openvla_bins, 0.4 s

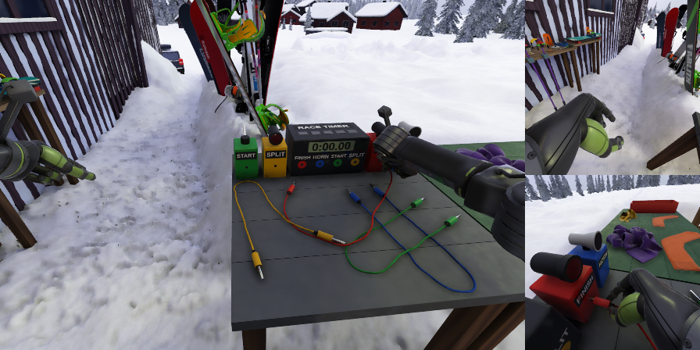R 389 -26 768, -7 33 94, 100 -3 8, 0, tips 8 37 123, 17 57 126, 7 44 64, -10 40 57, -22 41 52. L -371 -7 515, 40 37 84, 78 33 -53, 17, tips 15 -24 124, 15 -69 126, 6 -43 75, -10 -40 66, -22 -39 60. Base. Camera 1220, 0 -84 -54

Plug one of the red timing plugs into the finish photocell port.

129 129 126 128 128 128 1 128 128 128 128 128 128 128 129 127 128 129 128 128 128 128 128 128 128 128 128 128 47 128 128 128 128 128 128 128 128 128 128 128 128 128 128 128 128 128 128
